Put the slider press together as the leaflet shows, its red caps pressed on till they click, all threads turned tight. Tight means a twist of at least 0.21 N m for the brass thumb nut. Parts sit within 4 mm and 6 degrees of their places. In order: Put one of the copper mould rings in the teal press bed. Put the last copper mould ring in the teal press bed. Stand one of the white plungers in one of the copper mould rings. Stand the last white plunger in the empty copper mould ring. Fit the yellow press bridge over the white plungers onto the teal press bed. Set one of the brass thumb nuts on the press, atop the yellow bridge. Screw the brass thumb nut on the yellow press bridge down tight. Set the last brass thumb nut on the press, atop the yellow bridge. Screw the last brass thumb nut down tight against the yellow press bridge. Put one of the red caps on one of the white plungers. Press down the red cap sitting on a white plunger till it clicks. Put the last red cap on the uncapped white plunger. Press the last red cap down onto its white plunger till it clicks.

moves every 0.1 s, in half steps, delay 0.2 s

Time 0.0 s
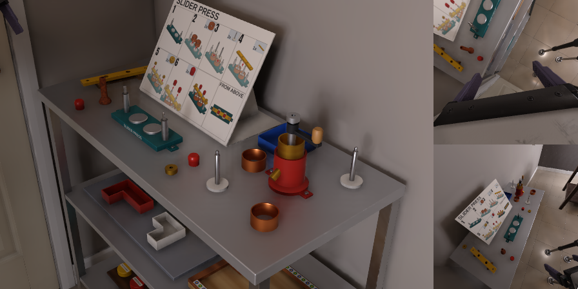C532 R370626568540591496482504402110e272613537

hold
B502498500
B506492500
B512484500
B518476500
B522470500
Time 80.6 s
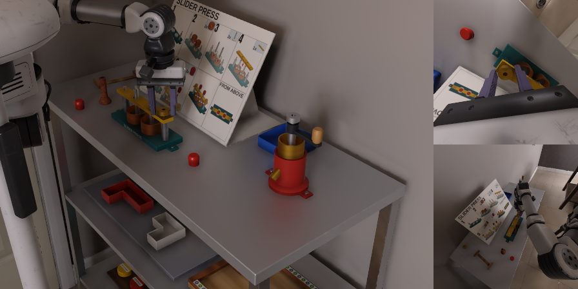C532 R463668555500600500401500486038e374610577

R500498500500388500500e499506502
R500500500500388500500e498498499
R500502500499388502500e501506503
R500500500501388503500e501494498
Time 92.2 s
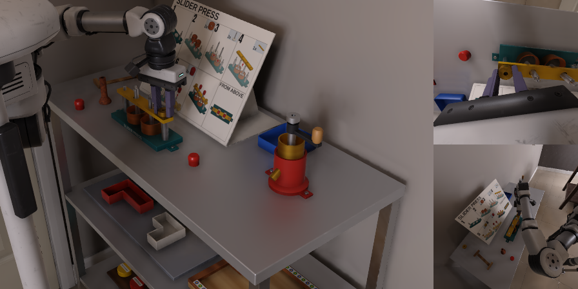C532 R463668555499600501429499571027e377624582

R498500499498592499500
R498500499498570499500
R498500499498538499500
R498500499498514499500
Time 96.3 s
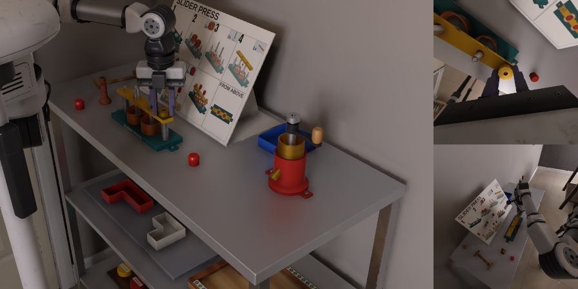C532 R463668555500600500600500494027e374609577

hold
R500500500500534500500
R500500500500570500500
R500500500501592498500
R500500500501602498500
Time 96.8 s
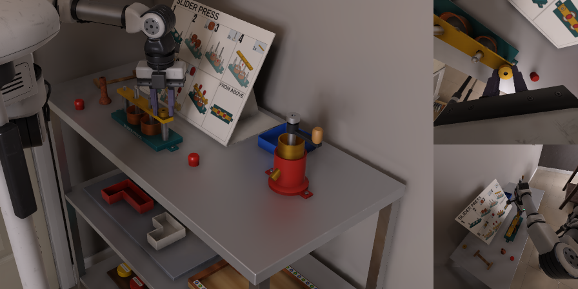C532 R463668555500600500598500478027e375612578

R502500501501608498500
R502500501499610497500e507550514
R502500501499610497500
R502500501499610497500e503536509
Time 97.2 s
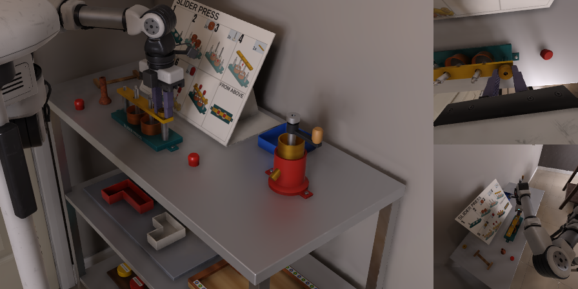C532 R463668555499600500556501417027e376621581

R503500499499610497500e496506502
R503500499498610496500
R501500498498610496500e495494497
R501500498498610496500
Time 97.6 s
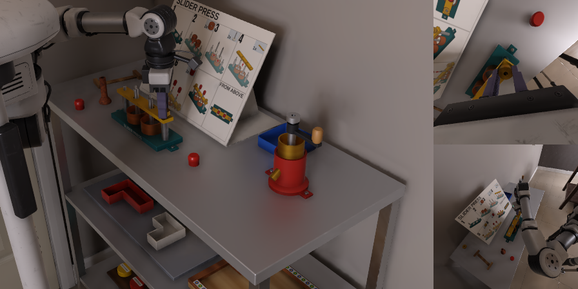C532 R463668555499600501479500402027e377625582

R501500498499610497500e499510502
R501500498498610499500e498494499
R501500498498610499500
R501500498499610497500e500504500
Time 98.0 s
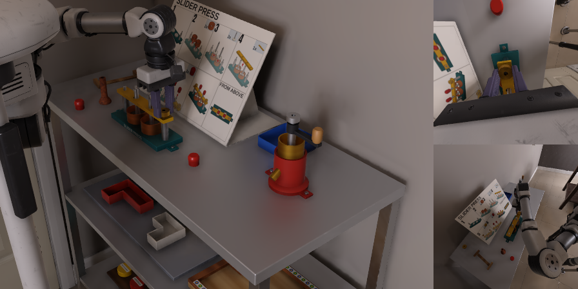C532 R463668555500600500415500448027e377624582

R499500497499610497500e498500499
R499500497499610497500e498502499
R499500497498610499500e496498500
R499500497498610499500e499506502
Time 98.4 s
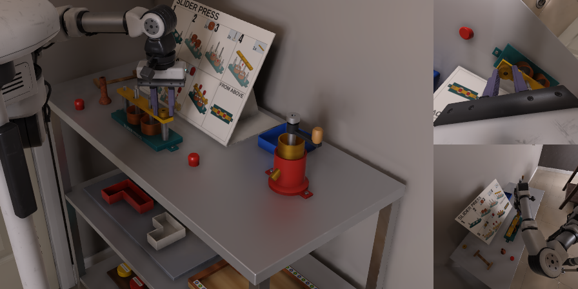C532 R463669555499600501403499525027e377624582

R499500497498610499500e497502501
R499500497498606499500e496498500
R498500499498582499500
R498500499498558499500
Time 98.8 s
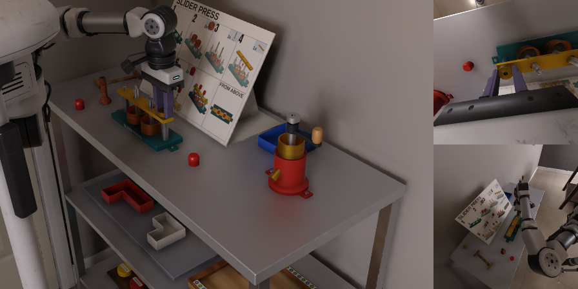C532 R463669555499600501451499587027e378624582

R498500499498540499500
R498500499498532499500
hold
R500500500500510500500
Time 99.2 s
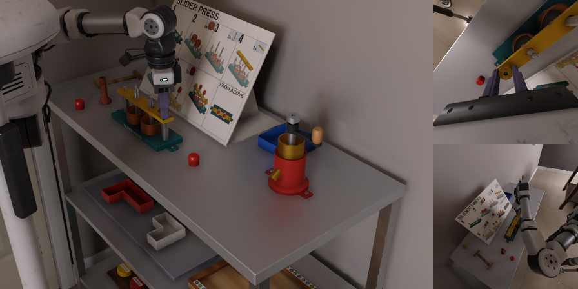C532 R463669555500600500487500599027e378627582

hold
hold
R500500500500502500512
hold
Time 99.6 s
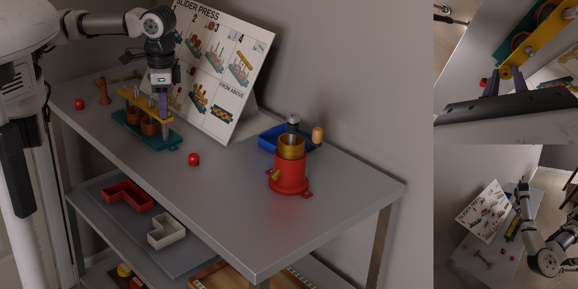C532 R463669555500600500492500600028e378627582

hold
hold
hold
hold
R500466507500498500500
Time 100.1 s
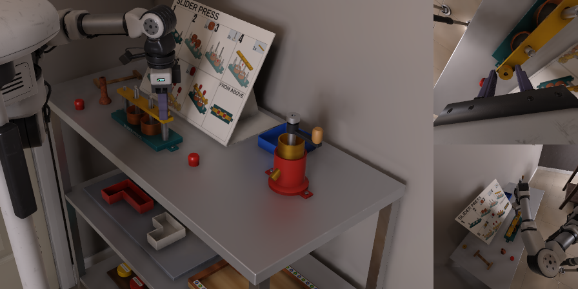C532 R463669555500600500493500600040e378627582

R500434519500492500508
R501418543501474503500
R497424567498454506500
R490440586497438508500e486450484
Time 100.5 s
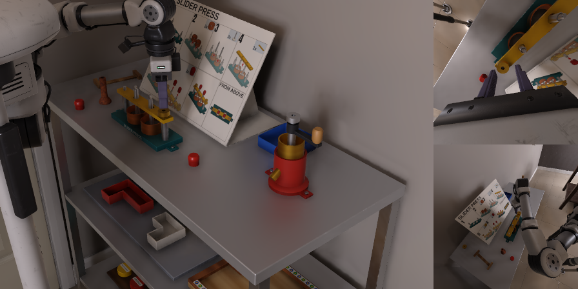C532 R463657559499600500485500599040e378621581

R480460597497428508500
R475476598496424507500
R473486597496422507500
R472492591494422506500
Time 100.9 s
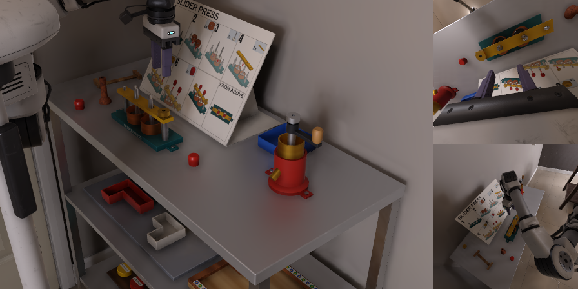C532 R459647579495600495439501579048e374613578

R474496585494422506500
R474500581492420505500
R477500580492420505500
R478502579492422502500
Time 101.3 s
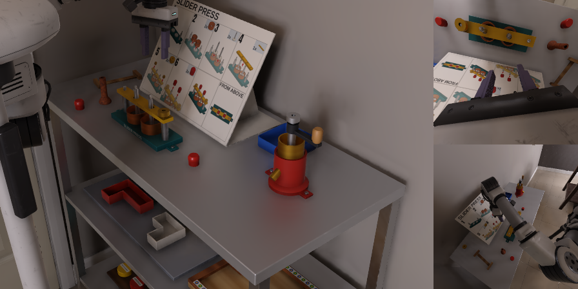C532 R453646598496599487405500531048e372611577

R477502576493422500500e495494497
R477504576491422499500e495496497
R478504579492422497500
R481508581493422496500
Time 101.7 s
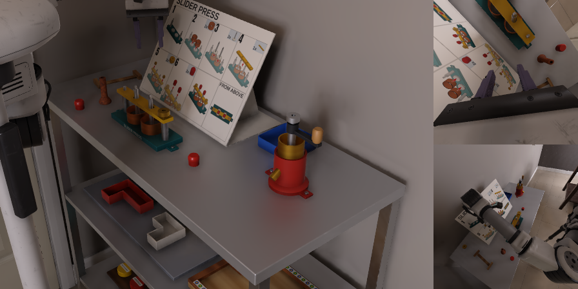C532 R448647614505598481404500473048e372610576

R483510582493422496500
R483510582493422496500
R485514583494420494500
R489518588497420493500
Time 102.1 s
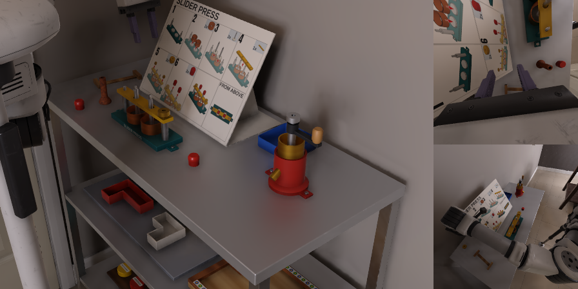C532 R444649632519597482434499425048e372612577

R492524590497422493500
R497532593498422492500
R503542595501422491500
R518558590503422492500
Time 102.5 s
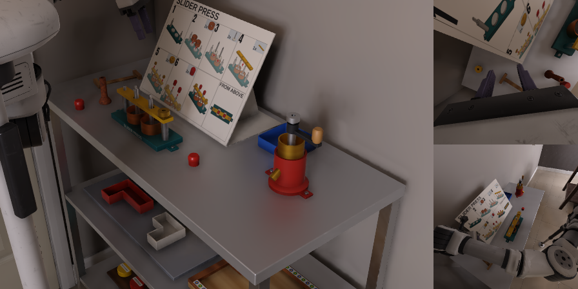C532 R442654651531595495487499401048e375616579

R531572582503424492500
R540580571503432492500
R539582561503444495500
R532572542502462497500
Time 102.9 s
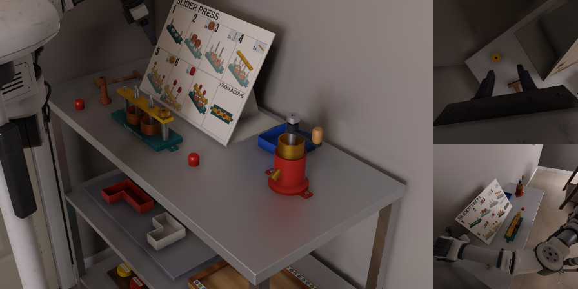C532 R447668668534593515541499409048e381622582

R521558526503480499500
R510534511
hold
hold
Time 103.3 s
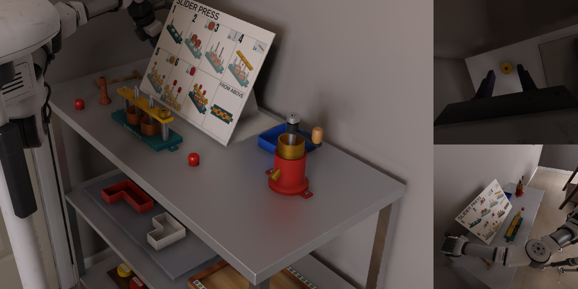C532 R452680675532592522557500418048e387628584

hold
hold
R504518500
R506536502
R506544502
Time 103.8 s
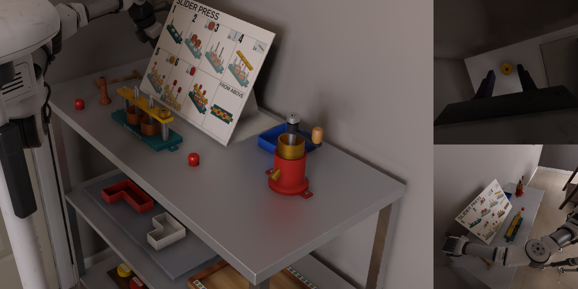C532 R452680675532592522557500418048e386629584

R502534501
R500520500
hold
hold
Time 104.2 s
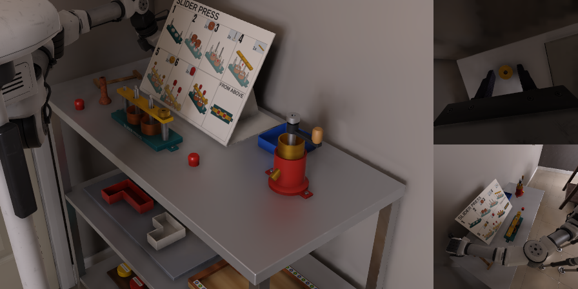C532 R453688675532592522557500418048e387632584

R500498500500500500460
R500498500500500500460
R500500500500500500460
R500500500
R500500500500500500462
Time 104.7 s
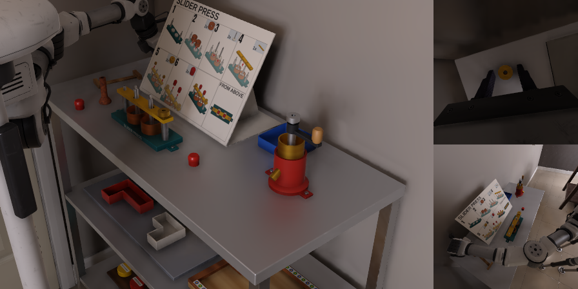C532 R453688675532592522557500418038e387632584

hold
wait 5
R489470491500498500500
R477438480500496500500
R460420467500492500500
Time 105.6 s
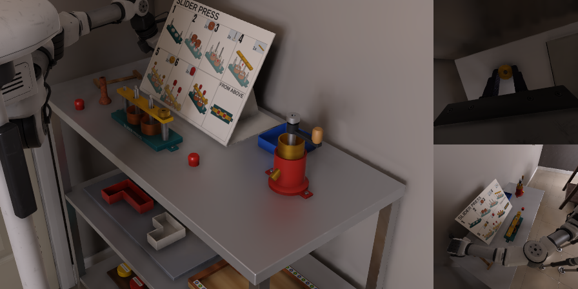C532 R453688675532592522557500418027e385631584

R449422453498490499500
R449430439498486499500e413430461
R456440424498484499500
R466450409497482501500
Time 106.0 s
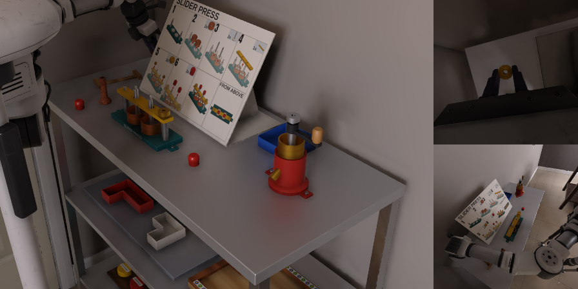C532 R444672667531592525562500422027e369618578

R475460403497482501500e424462451
R482466398497480501500e426494460
R486470396498480499500e432510466
R490472394500480500500e442510468
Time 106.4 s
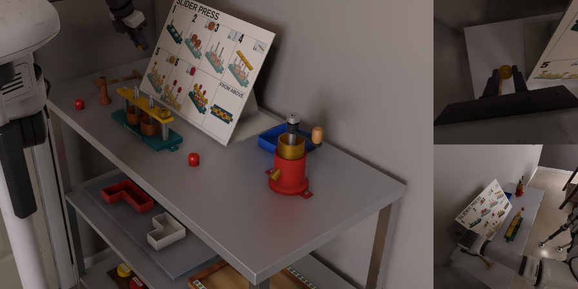C532 R437662648527592529572500431027e353609568

R493474393499480502500e454502468
R494478394497480501500e461504472
R494480394497480501500e464504474
R493486393500482500500e469492471
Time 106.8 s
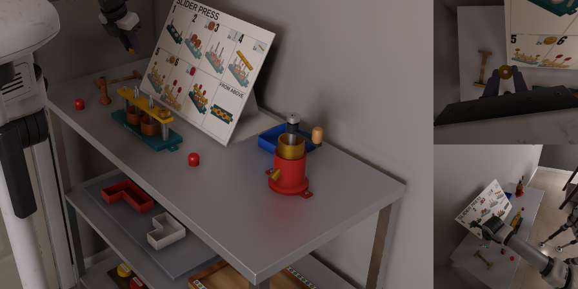C532 R435656626522592533582501443027e342610561

R493494393499484502500e473500475
R495512397497486501500e477518488
R499530409498488499500e482518491
R500542441
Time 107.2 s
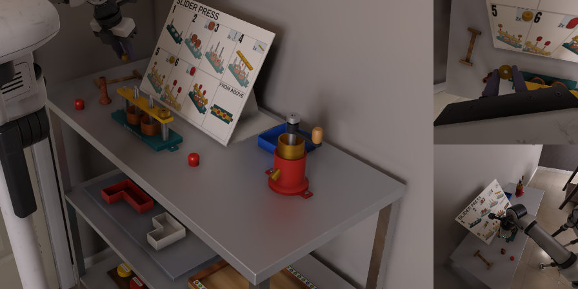C532 R433654603518592535588501453027e336611556

R501544469
R499530490
hold
hold
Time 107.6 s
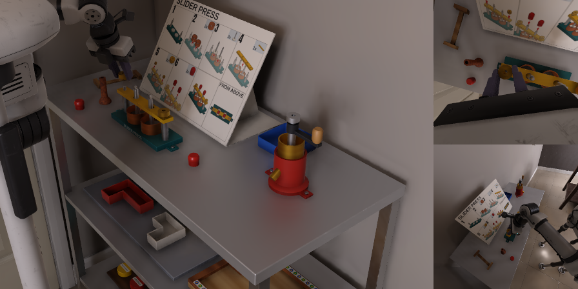C532 R433662592517592536590500457027e334613555

hold
hold
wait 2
R500508500
R499518502
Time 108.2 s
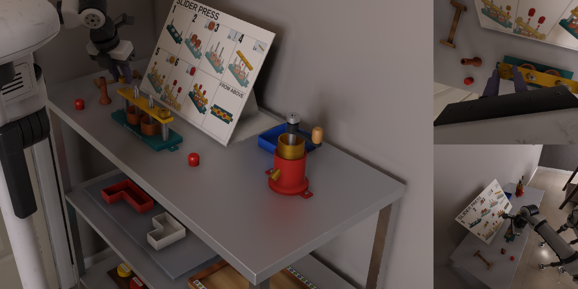C532 R433662592517592536590500457027e334613555

R501524503
R500524500
R501516498
hold
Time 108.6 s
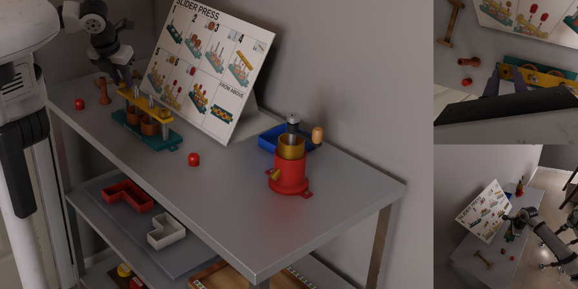C532 R433667593517592536590500457027e333615556

hold
R500502500
R498500499497500501510
hold
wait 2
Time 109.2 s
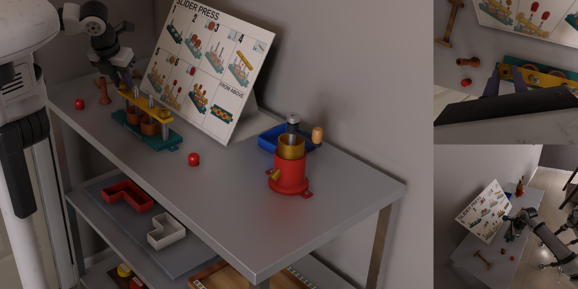C532 R433667593517592536590500457027e333615556

R500500500498494499500
R499500502492464502500
R499500502482432505500e552466534
R502500501478416505500e561492549
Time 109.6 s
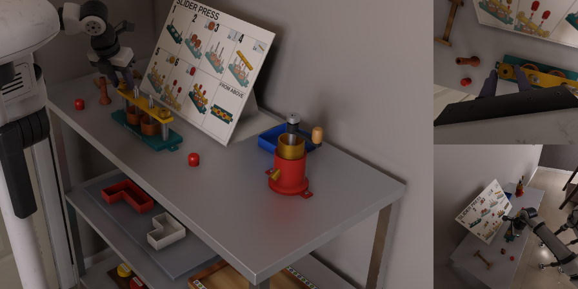C532 R433667592515592535592499461037e335613557

R500502500477410502500
R498502499476408496500
R500498500478408493500
R500498500479408489500e513500509
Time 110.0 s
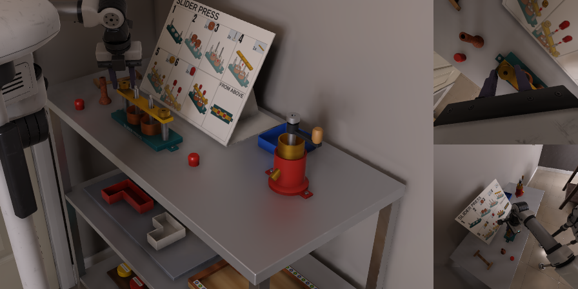C532 R433667593495597523597499522037e346610564

R500500500480410487500
R500502500485420486500
R500500500491434487484
R501500498495462492500
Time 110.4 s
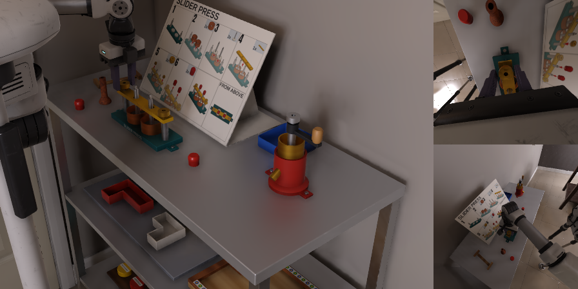C532 R433667593495600504563500578037e347610565

hold
R500500500498498499500
R500500500
hold
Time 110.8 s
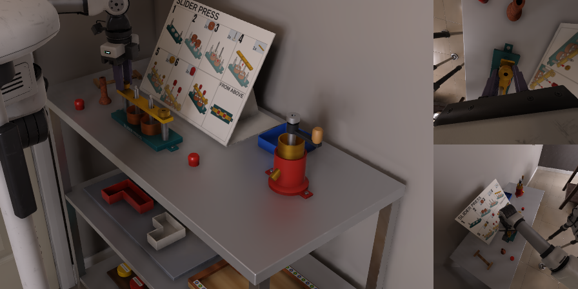C532 R433667592500600500543500590027e346610564

hold
R500500500500502500490
hold
R500500500500500500500
hold
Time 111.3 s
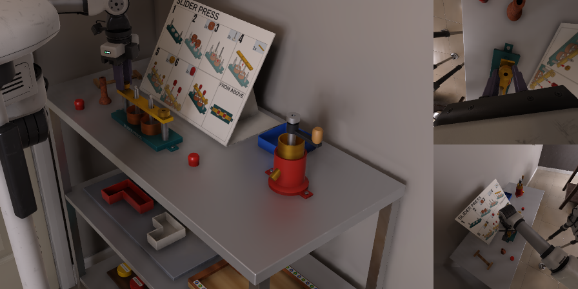C532 R433667592500600500543500590027e346610564

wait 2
R500500500500536500500
R500500500500574500500
R500500500501598498500
R500500500501610498500
